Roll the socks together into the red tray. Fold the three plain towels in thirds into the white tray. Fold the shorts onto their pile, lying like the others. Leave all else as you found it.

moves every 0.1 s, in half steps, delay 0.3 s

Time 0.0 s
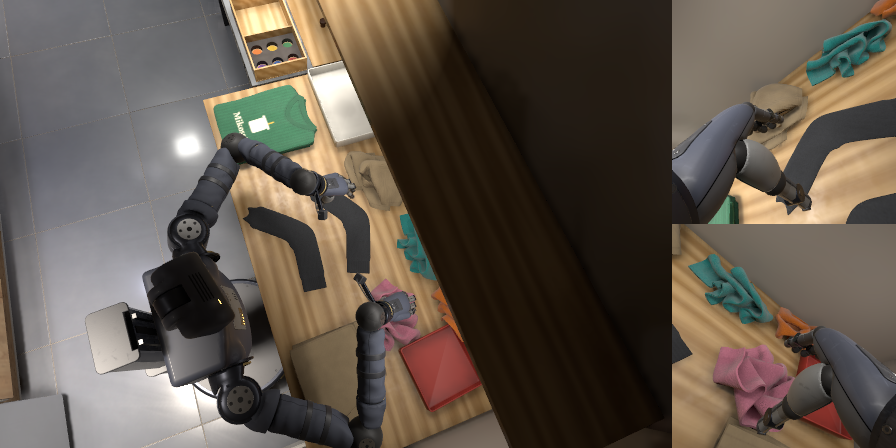C571 R567797286500600500592500538096t515488623i521606624m504606625r487607622l472604602e543778200 L525795368500600500408500461096t515512623i521394624m504394625r487393622l472396602e445781404

hold
R500496500 L500496500
R500486500e500486500 L500486500e500486500
R500472500e500472500 L500472500e500472500
R499460498e500462500 L499460498e500462500
R499452498e501456502 L499452498e503456500
R498454501e501458502 L500454500e503460500
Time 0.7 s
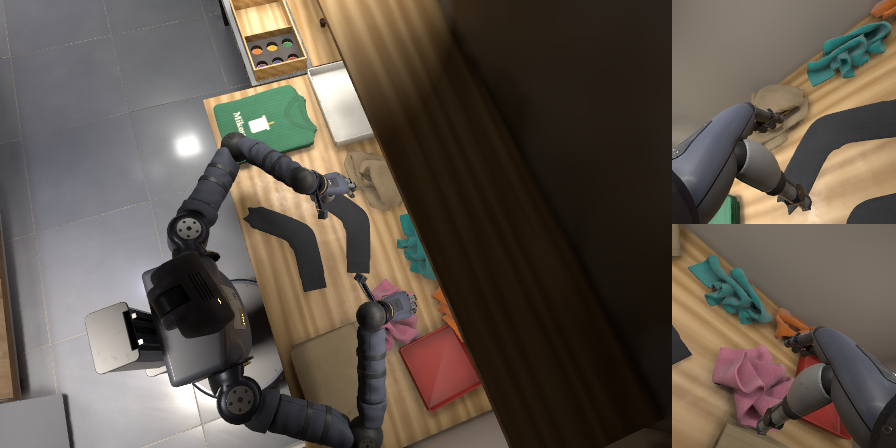C571 R567795286500600500592500538096t515488623i521606624m504606625r487607622l472604602e543777200 L525793368500600500408500461096t515512623i521394624m504394625r487393622l472396602e445780404

R498460501e501462502 L500460500e502464499
R500462500e500462500 L500462500e500462500
R500464500e500464500 L500464500e498462501
R500466500e500466500 L500466500e500464500
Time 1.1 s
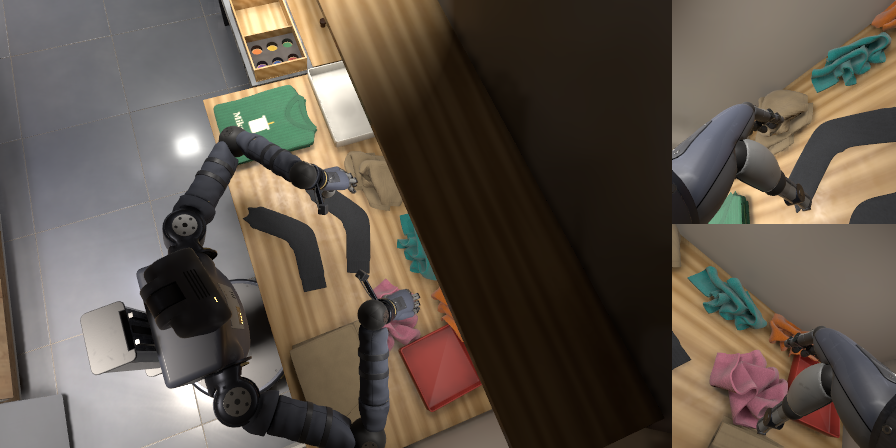C571 R567785286500600500592500538096t515488623i521606624m504606625r487607622l472604602e544768201 L525783368500600500408500461096t515512623i521394624m504394625r487393622l472396602e445771404

R500466500e500466500 L500464500e500466500
R500464500e500464500 L500466500e500466500
R500466500e500466500 L500466500e498466501
R500468500e499468498 L498466501e498466501
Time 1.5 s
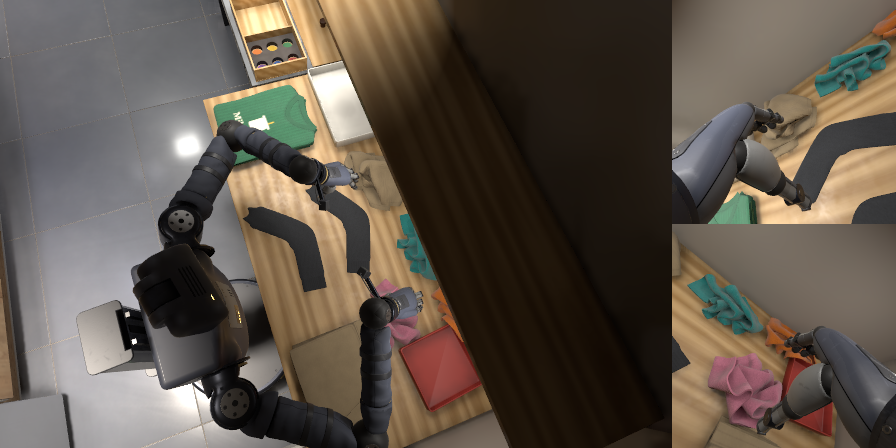C571 R567777286500600500592500538096t515488623i521606624m504606625r487607622l472604602e544760201 L525775368500600500408500461096t515512623i521394624m504394625r487393622l472396602e445763404

R500466500e500466500 L498464501e500466500
R500466500e499466498 L500468500e500468500
R499464498e499464498 L500466500e500464500
R499462498e500464500 L499462498e500462500
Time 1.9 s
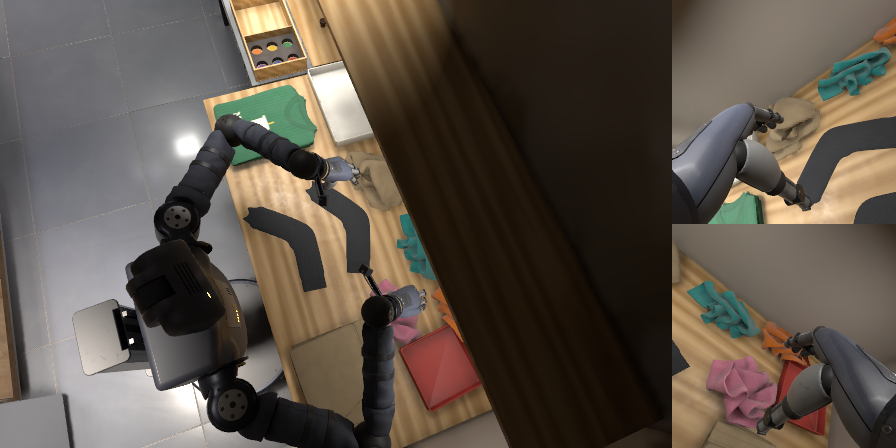C571 R567770286500600500592500538096t515488623i521606624m504606625r487607622l472604602e544753201 L525768368500600500408500461096t515512623i521394624m504394625r487393622l472396602e445755404

R500464500e500464500 L499464498e500464500
R500474500e499468498 L500472500e497468500
R500486500e497480497 L500486500e496478501
L500498500
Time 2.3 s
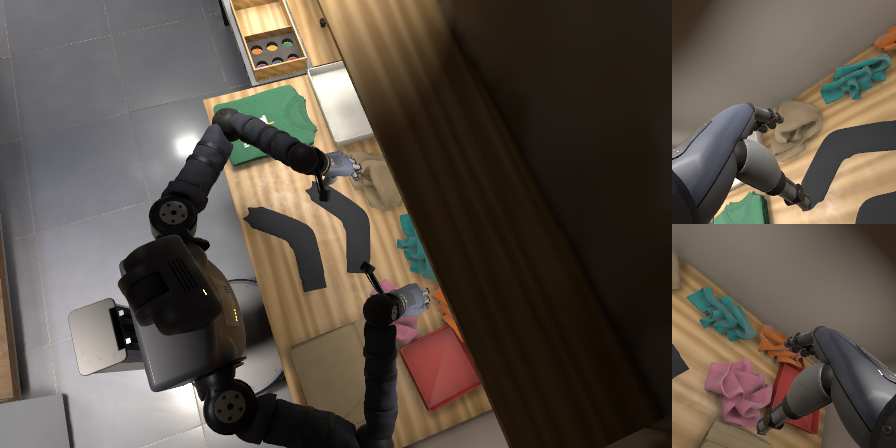C571 R567762285500600500592500538096t515488623i521606624m504606625r487607622l472604602e544745201 L525760368500600500408500461096t515512623i521394624m504394625r487393622l472396602e445748404

hold
hold
hold
R497500508500494500500t500501500i500499500m500499500r500499500l500499500 L498500504500506500500t500499500i500501500m500501500r500501500l500501500
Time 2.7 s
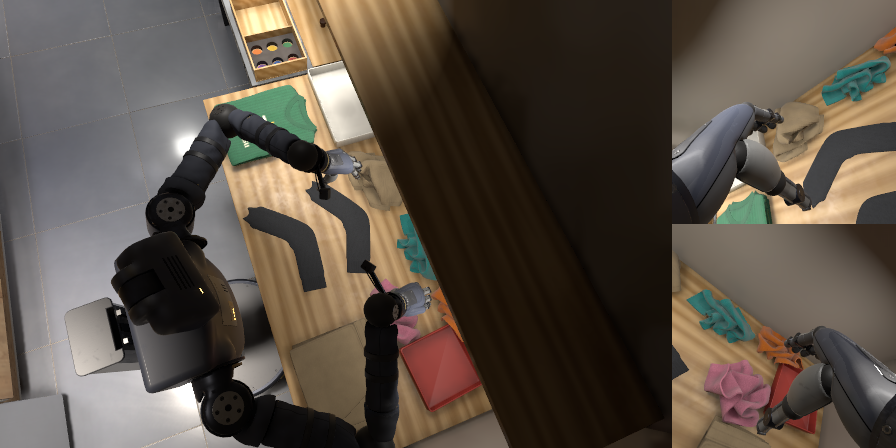C571 R567759285500600500592500538096t515488623i521606624m504606625r487607622l472604602e543740200 L525758368499600500408500461096t515512623i521394624m504394625r487393622l472396602e445743404

R493504517500486500500t500506502i500497501m500498500r500496500l500497501 L497502508500512500500t500494502i500503501m500502500r500504500l500503502
R488508529500478500500t500502501m500497500r500497500l500498501 L493508517500518500500t500498501m500503500r500503500l500502501
R486512539500470500500t500513503i500492502r500495500l500497502 L493514522500524500500t500487503i500508502r500505500l500503502
R483516544500466500500t501526503i500486503m500494501 L490518525499528498500t500474503i500515503m500506501r500504500
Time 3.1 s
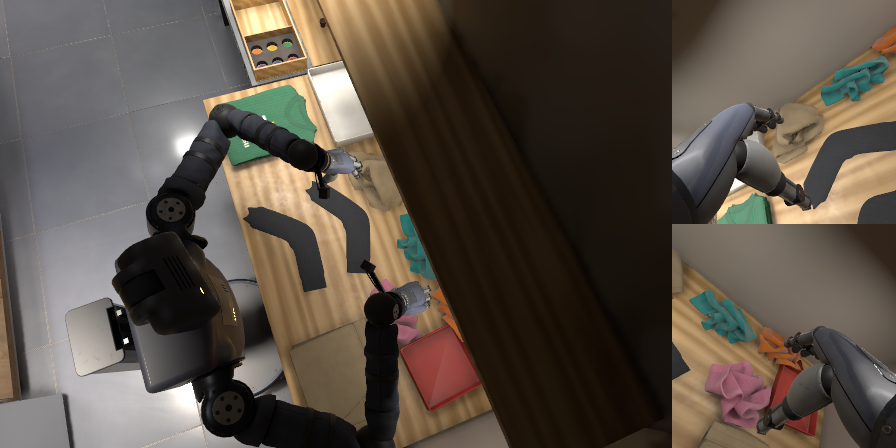C571 R566759287500600500591500541096t515489623i521605625m504606625r487606622l472603603e543740201 L525758369499600500407500464096t515511623i521395624m504394625r488394622l472397603e444743405

R483520547500464500500t500503500i500496500m500495500r500495500 L490520528499530498500t500497500i500504500m500505500r500505500l500503502
R484522546500464500500i500500499m500496500r500496500 L491522526500530500500i500499499m500504500r500504500
R483522544502464499500t500490497m500496499r500495500 L493524525500530500500t500511497i500497498m500504499r500505500l500503502
R486526542502466499500t500498499i500499499m500495500r500496500l500499501 L491526524500528500500t500502499i500501499m500505500r500504500
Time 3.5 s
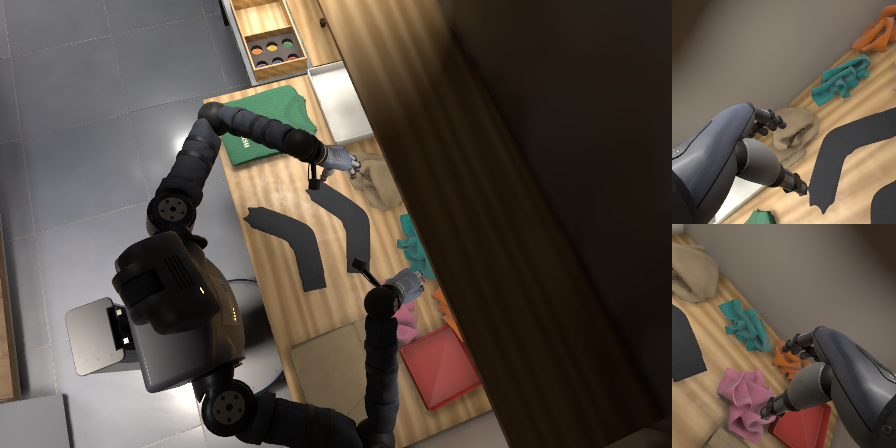C571 R563763295500600500580500561074t515508627i521593627m504601626r488600622l472600605e544742204 L523761373500600500402500482074t515492627i521407627m504399626r488400622l472400605e436744406

R485528540500466500500t500503499i500497499m500495500r500495500l500496502 L491530524500528500500t500497500i500503500m500505500r500505500l500503501
R485528540501468502500t500504500i500497500m500495500l500493503 L492532521499526498500t500496500i500504500m500505500l500503501
R486530539501470502500t500509501i500496501m500497500r500496500l500493503 L493532522499524498500i500505500m500505500r500505500l500503501
R486534536500472500500t501523500i500488501m500493500r500497500 L492534521500524500500t500497500i500504500m500504500r500503500
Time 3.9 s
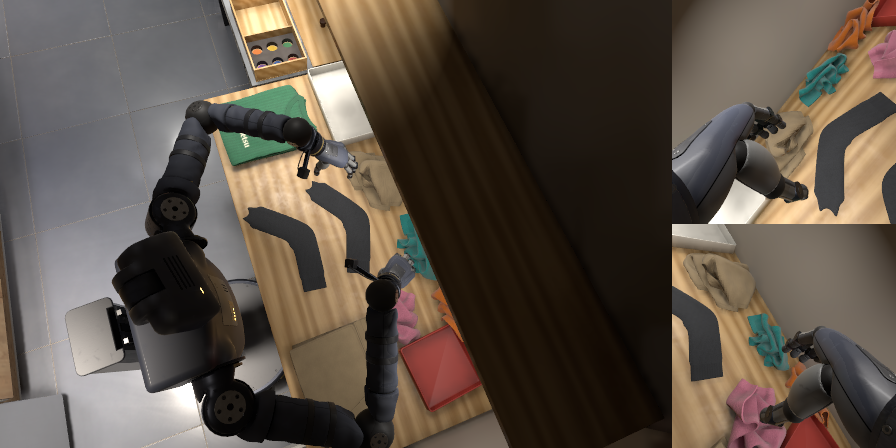C571 R560767303500600500563500578082t515499625i521595626m504596625r488595622l472600605e544746208 L521766378500600500400500501082t515502625i521405625m504404625r488405622l472404607e427745407

R488534535502474499500t500503500i500497500m500495500r500496500l500498501 L493536519502522499500t500497500i500504500m500504500r500504500l499500500
R488536532502474499500t500497499i500500499e499512517 L495538518500522500500t500497500m500503500
R488538529500476500500t499493499i500500499m500498500r500496500l500499500 L495538518500520500500t500497500i500504500m500504500r500503500l499500500
R490538528500478500500m500498500 L493540517500518500500t500497500
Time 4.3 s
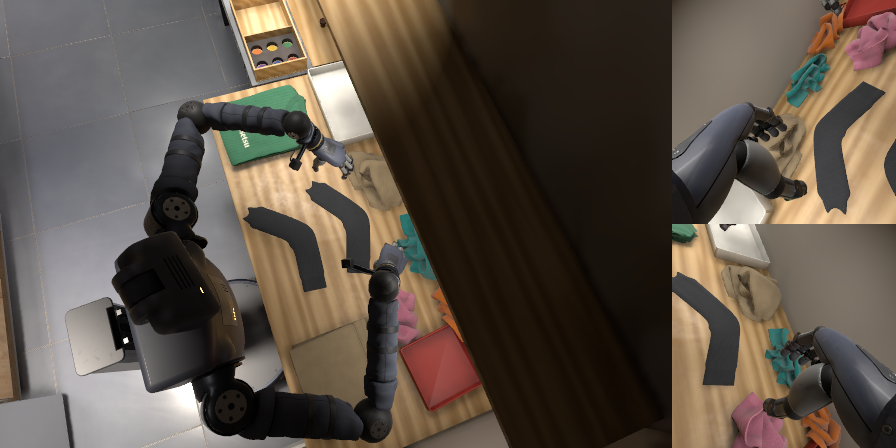C571 R556775313500600500541500591057t516515625i521585626m504588625r488590622l472591609e544750213 L519774383500600500403500523071t515497625i521411625m504411625r488411622l473412609e422746407

R491540526500478500500t500502500i500497500m500497500r500497500l500497500 L495542515500518500500t500496500i500503500m500503500r500503500l500501499
R490542525500480500500t500505500i500498500m500498500l500497500 L496542514500516500500l500500499
R491542524501482502500t501514499i500493500m500496500r500498500l500496500 L496542511500514500500t500496500i500503500m500503500r500503500l500499499
R493542519501484502500t500505500i500497500m500498500r500498500l500498500 L495544510500514500500i500502500m500501500l499499498
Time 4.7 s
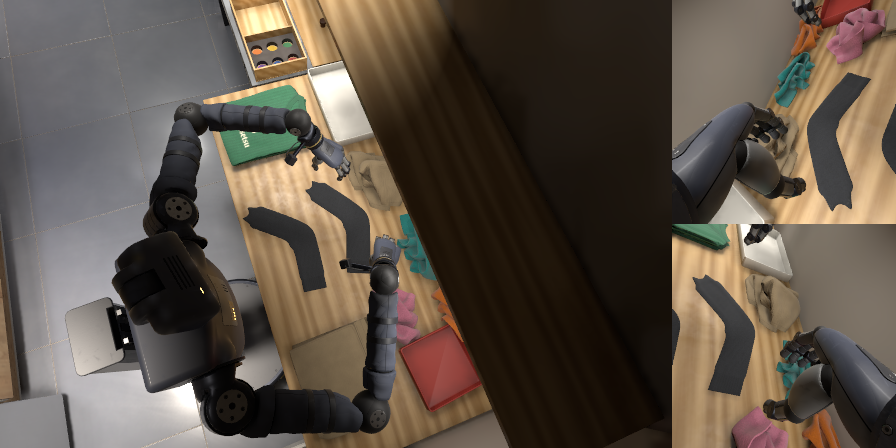C571 R554783319500600500525500597062t515508624i521585625m504585625r488586622l472589609e544753217 L518783387500600500407500537064t515494625i521415625m504415625r488414622l473414610e419747407

R493544517502486499500t500512499i500492500m500495500r500498500l500498500 L495544510500514500500t500486499i500508500m500504500r500502500
R493546517502488499500t499494500i500501500m500499500 L495546510500510500500t500497500i500502500m500501500
R495548515500488500500t500494500i500501500r500498500l500499500 L497546508500508500500t501487498i500508499m500505499r500502500l500500499
R496546511500490500500 L498548507500508500500t500504500i500498500m499500500
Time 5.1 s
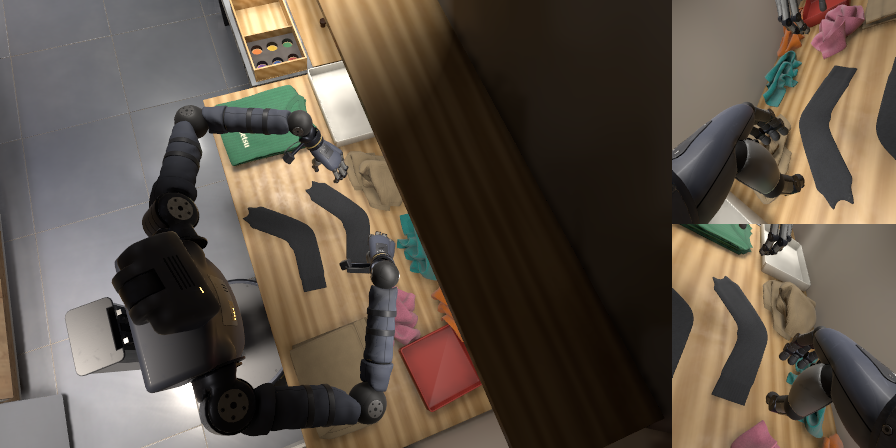C571 R552792324500600500511500599048t516518624i521580625m504582625r488583622l472585609e542757222 L517792390500600500412500547056t515489625i521418625m504417625r488417622l473417610e418750406

R497546508500492500500t500498500 L500548506500508500500
R498548507500494500500m500499500 L500548503m500499500e502512496
R498550504 L500548503502502499500e503508497
R497550503 L498550501
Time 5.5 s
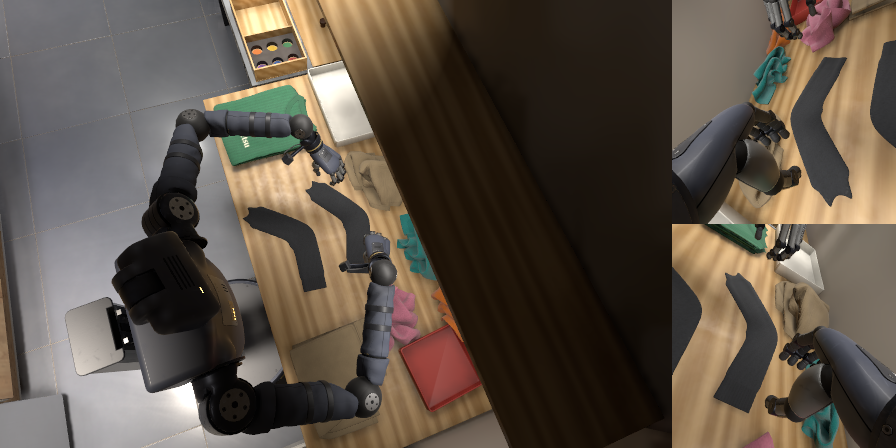C571 R551803327500600500503500600052t515513624i521580625m504581625r488581622l472583609e541762224 L516803391500600499415500553045t516482624i521422625m504420625r488419622l473417609e419753406

R498550501 L500552500500502500500
R500556500 L500556500
R500560500500498500500 L500562500
R500562500 L500560500
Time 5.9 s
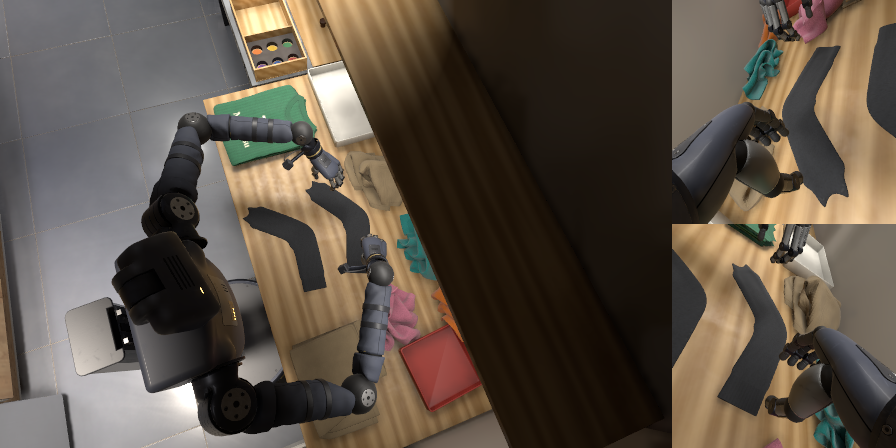C571 R551813328500600500501500600051t515513624i521580625m504580625r488581622l472583609e538766226 L516813392500600500416501555051t515486624i521420626m504420625r488419622l473417609e419756405

R500556500e490516504 L499556498
R500542500 L500542500
R500528500 L500530500
R499516498 L500514500
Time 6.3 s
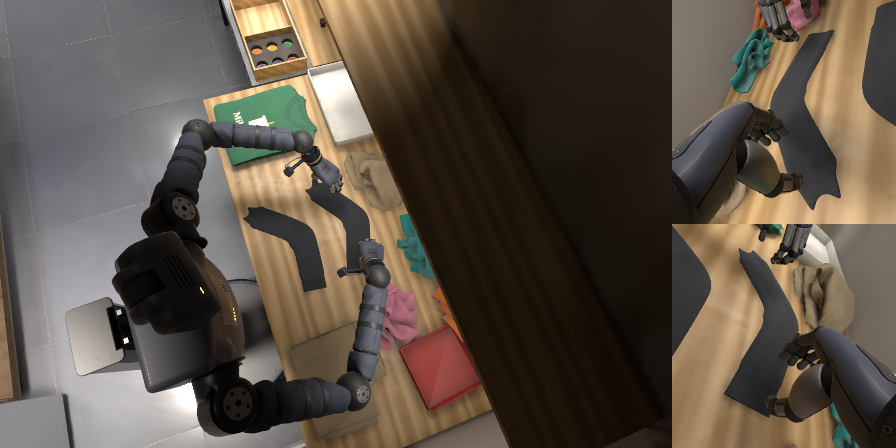C571 R551826328500600500500500600051t515513624i521580625m504580625r488581622l472583609e535772227 L516826392500600499416500555051t515486624i521420626m504420625r488419622l473417609e421761403

hold
hold
hold
hold
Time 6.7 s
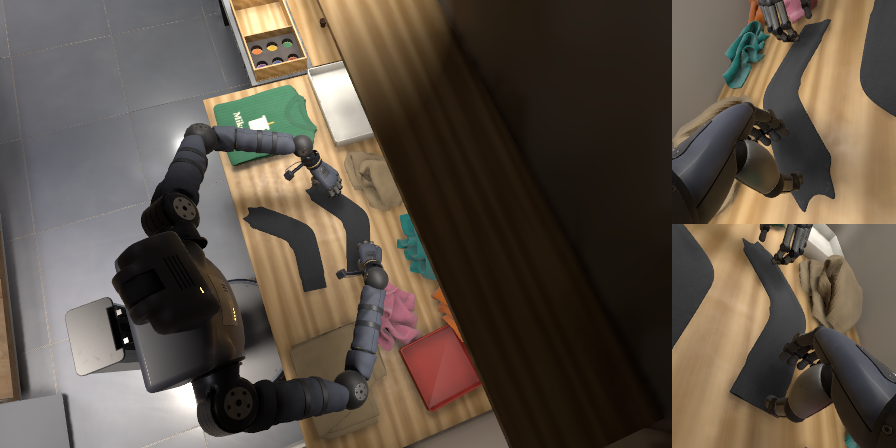C571 R551832328500600500500500600051t515513624i521580625m504580625r488581622l472583609e534774228 L516832392500600499417500555051t515486624i521420626m504420625r488419622l473417609e422764401

hold
R500502500 L500502500
R498504501 L499504498
R497508503 L499508498
R496510501 L499510498
R496510501 L497510500
R494510502 L496510498
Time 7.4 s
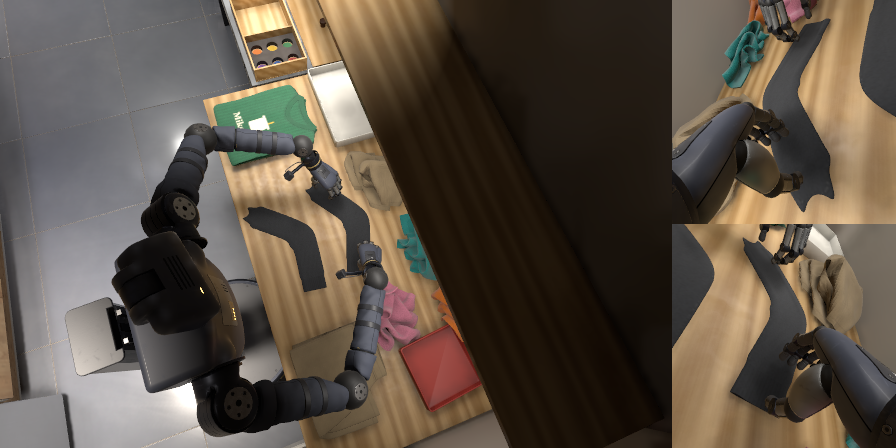C571 R550832328500600500500500600051t515513624i521580625m504580625r488581622l472583609e534774228 L516832392500600499417500555051t515486624i521420626m504420625r488419622l473417609e422765401

R494510502 L497510500
R496508501 L499508498
R498506501 L499506498
R498504501
